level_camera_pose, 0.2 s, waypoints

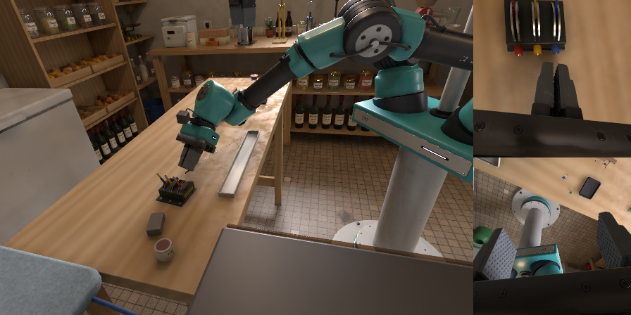R 13 84 929, 0 100 0, -33 0 94, 94. L -159 371 570, -41 68 -61, -83 0 56, 3. Camera 406, -4 53 85, 100 8 0
R503521482500600500467500594094 L460593393459568439417500556003

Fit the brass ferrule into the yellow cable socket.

L461592391467567434411501545000
